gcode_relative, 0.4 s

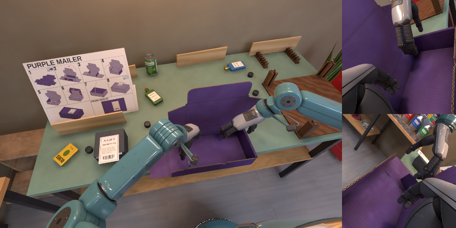R 444 -65 904, 8 -1 -100, 3 100 -1, 84, tips 15 -3 124, 21 96 125, 4 96 125. L 419 130 919, -8 -1 -100, -73 68 5, 84, tips 15 3 124, 21 -96 125, 4 -96 125. Base. Camera 143 228 1517, 59 -8 -81, -18 -98 -4

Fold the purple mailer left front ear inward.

T1 G91 G1 X6.2 Y20.5 Z-54.4 A-0.2 B-1.7 C0.0 S83.9
T2 G91 G1 X-12.8 Y22.0 Z3.4 A-0.3 B3.9 C16.5 S84.2
